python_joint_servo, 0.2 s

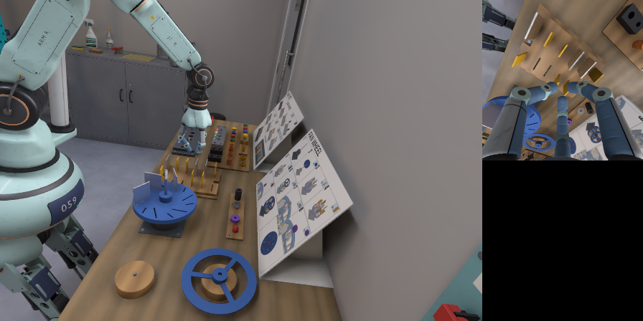R joints -27 20 109 -5 46 19, 405 205 145, 0 -1 -100, 98 20 0, 18, tips 0 -18 147, 15 9 146, -15 8 146. Torso joints 295. Base. Camera 607 -606 569, -4 88 -47, 98 12 14
arm.servo_j([-0.469, 0.355, 1.894, -0.085, 0.798, 0.326])
arm.gripper.move(0.018)
arm.move_thumb(0.000, -0.018, 0.147)
arm.move_index(0.015, 0.009, 0.146)
arm.move_middle(-0.015, 0.008, 0.146)
torso.move(0.295)
base.move(0.000, 0.000, 0.000)

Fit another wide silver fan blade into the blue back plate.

arm.servo_j([-0.521, 0.447, 1.849, -0.079, 0.750, 0.455])
arm.move_thumb(0.000, -0.017, 0.146)
arm.move_index(0.014, 0.009, 0.146)
